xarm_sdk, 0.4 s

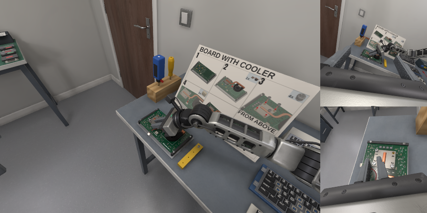R 477 -60 43, 47 60 -64, 79 -61 0, 17. L 291 266 268, 61 -79 -7, -77 -61 18, 110. Base. Head -10 45. Camera 120 -14 505, 70 -12 -71, -17 -98 0
right.set_servo_cartesian([477.3, -59.9, 43.2, 179.7, -50.0, 52.3])
right.set_gripper_position(130)
left.set_servo_cartesian([291.1, 265.7, 268.5, 110.9, -78.7, 17.4])
left.set_gripper_position(850)
base.move(0.0, 0.0, 0.0)
head.move(-10.0, 45.0)

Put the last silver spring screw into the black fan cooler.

right.set_servo_cartesian([473.7, -64.1, 61.6, 179.8, -49.9, 52.2])
left.set_servo_cartesian([291.1, 265.7, 268.6, 110.9, -78.7, 17.5])
base.move(-0.2, 0.0, 0.0)
head.move(-10.1, 45.0)
